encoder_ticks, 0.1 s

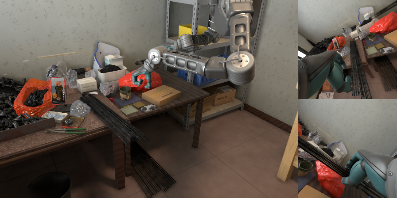R joints -10 37 -45 133 -46 -101 87, 359 -250 895, 31 -29 -90, 67 -61 43, 25, tips 15 24 124, 20 64 125, 4 64 125, -13 64 121. L joints -4 57 -14 119 51 -55 2, 451 284 889, 0 0 -100, -86 50 0, 16, tips 17 -25 106, 17 -68 108, 6 -44 74, -10 -41 66. Torso joints 406. Base. Camera 325 1414 1410, 7 -89 -46, -100 -8 1
1933,2471,1539,3558,1528,894,3036,25,15,24,124,20,64,125,4,64,125,-13,64,121,2004,2693,1883,3405,2632,1425,2070,16,17,-25,106,17,-68,108,6,-44,74,-10,-41,66,406,0,0,2048

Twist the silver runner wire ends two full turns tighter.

1935,2470,1539,3558,1528,894,3034,10,15,45,119,20,53,122,4,58,123,-13,63,121,2005,2692,1883,3404,2632,1426,2069,16,17,-25,107,17,-68,108,7,-44,73,-10,-40,65,406,-52,-38,1995
